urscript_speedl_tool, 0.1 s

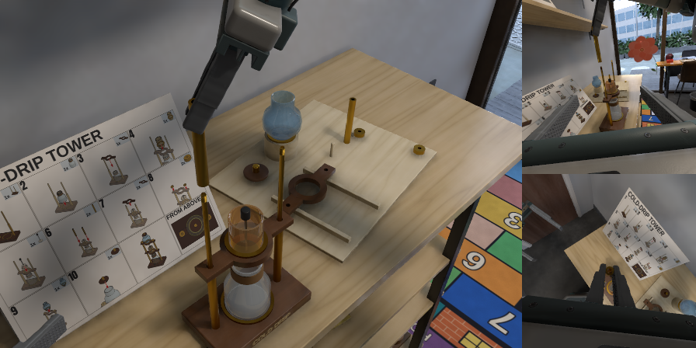R -71 353 499, -44 90 1, 2 0 100, 14. L -156 499 278, 46 10 88, 89 0 -46, 128. Camera 1611, 0 67 75, 100 -1 0

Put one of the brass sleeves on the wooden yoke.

speedl(in_tool([-0.005, 0.006, 0.013, -0.02, -0.03, -0.02]), a=5) # right
rq_move(255) # right
speedl(in_tool([0.001, -0.001, 0.005, 0.00, 0.00, 0.00]), a=5) # left
rq_move(0) # left
